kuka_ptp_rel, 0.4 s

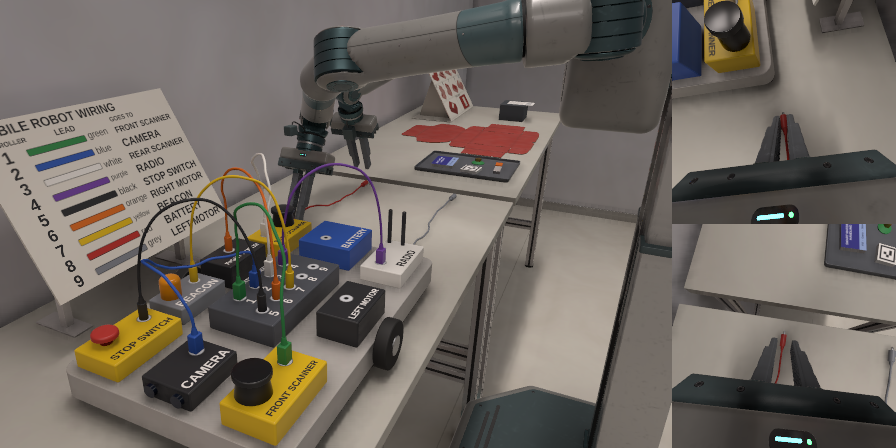R joints 81 19 -105 75 73 -92 -30, 678 -208 77, -1 -43 -90, -100 0 1, 25. L joints 82 14 -115 71 78 -85 -27, 678 192 46, 0 45 -89, 100 0 0, 12. Torso joints 831. Base. Camera 47 1236 542, 41 -83 -39, -90 -45 0

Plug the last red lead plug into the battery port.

R: PTP_REL {A1 -1.83, A2 -8.77, A3 -4.23, A4 -8.80, A5 -2.41, A6 -5.82, A7 0.79}
L: PTP_REL {A1 0.07, A2 8.75, A3 5.48, A4 5.83, A5 4.50, A6 9.26, A7 -5.14}
L: GRIP(0.3)
SET_torso({t1 -2.1})
